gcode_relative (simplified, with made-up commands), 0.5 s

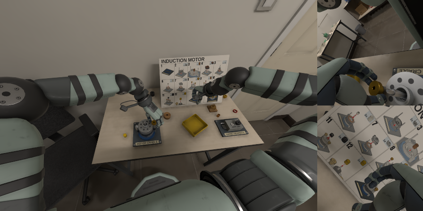R 463 -343 113, 0 0 -100, 99 -14 0, 40, tips 13 13 105, 20 66 106, 6 66 105, -8 34 55. L 385 -75 105, 0 0 -100, 76 65 0, 28, tips 14 -18 104, 20 -59 105, 5 -59 106, -9 -36 47. Base. Head -16 51. Camera 128 -23 561, 61 -18 -78, -28 -96 0

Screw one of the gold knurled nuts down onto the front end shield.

T1 G91 G1 X-0.1 Y-0.3 Z-0.1 A0.0 B0.0 C0.0 S39.8
T2 G91 G1 X-0.7 Y0.4 Z-1.2 A0.4 B-0.7 C58.3 S28.2
T2 M100 (thumb) -1.1 -1.0 1.0
T2 M100 (ring) 0.0 0.7 6.5
